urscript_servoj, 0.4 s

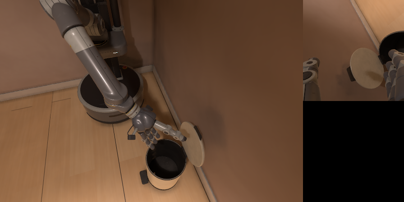R joints 18 48 33 88 -126 -20 -88, 822 209 690, 54 57 -62, -43 -45 -79, 152, tips 0 -93 176, 30 91 178, 0 91 178, -30 91 178. Torso joints 453. Camera 1079 70 1325, -58 17 -79, 28 96 0
servoj([0.3099, 0.8456, 0.5755, 1.5340, -2.2018, -0.3480, -1.5301])
rq_move(0)
set_thumb([0.000, -0.093, 0.176])
set_index([0.030, 0.091, 0.178])
set_middle([0.000, 0.091, 0.178])
set_ring([-0.030, 0.091, 0.178])
set_torso([0.453])

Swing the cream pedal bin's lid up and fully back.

halt
